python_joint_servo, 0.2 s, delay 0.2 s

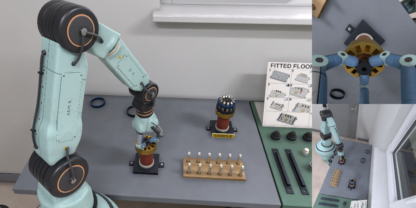R joints 38 10 135 6 31 -144, 259 -207 989, 0 0 -100, -19 98 0, 23, tips 0 -19 131, 17 9 131, -17 11 131. Torso joints 314. Base. Camera -472 -295 1755, 78 5 -62, 6 -100 -1
arm.servo_j([0.670, 0.179, 2.353, 0.106, 0.543, -2.517])
arm.gripper.move(0.023)
arm.move_thumb(0.000, -0.019, 0.131)
arm.move_index(0.017, 0.009, 0.131)
arm.move_middle(-0.017, 0.011, 0.131)
torso.move(0.314)
base.move(0.000, 0.000, 0.000)

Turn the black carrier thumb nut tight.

arm.servo_j([0.667, 0.181, 2.350, 0.097, 0.543, -1.611])
arm.gripper.move(0.007)
arm.move_thumb(0.000, -0.015, 0.129)
arm.move_index(0.008, 0.005, 0.126)
arm.move_middle(-0.011, 0.006, 0.127)
